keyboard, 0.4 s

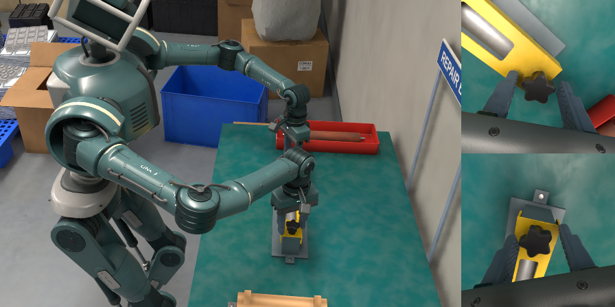R 164 926 953, 0 100 -1, -93 -1 -37, 50. L 196 926 1272, 1 100 0, -40 0 92, 50. Base. Camera 1827, 0 59 81, 100 0 0

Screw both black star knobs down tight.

R> d1 q43 L> q43
